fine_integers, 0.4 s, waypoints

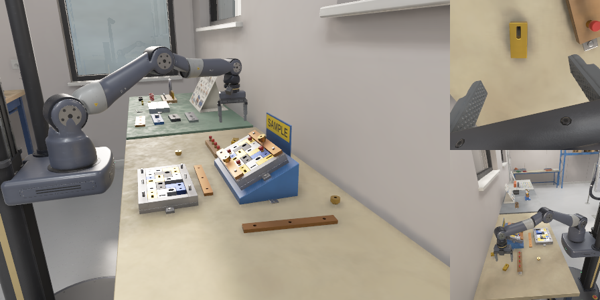R 682 262 110, 0 0 -100, -99 12 0, 98. Base. Camera 296 -1137 457, 23 92 -32, 97 -25 -3
68183,26185,11014,-20817,23469,-21,9812,0,0,0

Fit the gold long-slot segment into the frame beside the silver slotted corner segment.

68366,24086,6245,-17798,25786,-30,5759,5,16,0
